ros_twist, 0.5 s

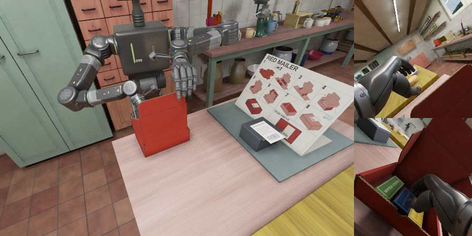R 507 -48 875, 29 11 -95, 89 33 31, 20, tips 15 33 123, 21 68 126, 4 68 125, -12 69 122, -28 71 109. L 624 24 1117, 65 -19 -73, -72 14 -68, 46, tips 15 -16 124, 21 -77 125, 4 -78 125, -13 -78 122, -28 -80 109. Base. Camera 1115 -134 1430, -75 22 -62, 31 95 -4

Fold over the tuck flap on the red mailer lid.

right_twist: {linear: {x: -0.001, y: 0.000, z: -0.001}, angular: {x: 0.00, y: 0.00, z: 0.00}}
right_gripper: {position: 0.039}
right_thumb: {thumb_x: 0.000, thumb_y: -0.015, thumb_z: 0.000}
right_index: {index_x: 0.000, index_y: 0.000, index_z: 0.000}
right_middle: {middle_x: 0.000, middle_y: 0.000, middle_z: 0.000}
right_ring: {ring_x: 0.000, ring_y: 0.000, ring_z: 0.000}
right_little: {little_x: 0.000, little_y: 0.000, little_z: 0.000}
left_twist: {linear: {x: 0.002, y: -0.038, z: -0.003}, angular: {x: 0.03, y: -0.06, z: 0.04}}
left_gripper: {position: 0.046}
left_thumb: {thumb_x: 0.000, thumb_y: 0.000, thumb_z: 0.000}
left_index: {index_x: 0.000, index_y: 0.000, index_z: 0.000}
left_middle: {middle_x: 0.000, middle_y: 0.000, middle_z: 0.000}
left_ring: {ring_x: 0.000, ring_y: 0.000, ring_z: 0.000}
left_little: {little_x: 0.000, little_y: 0.000, little_z: 0.000}
cmd_vel: {linear: {x: 0.000, y: 0.000}, angular: {z: 0.000}}
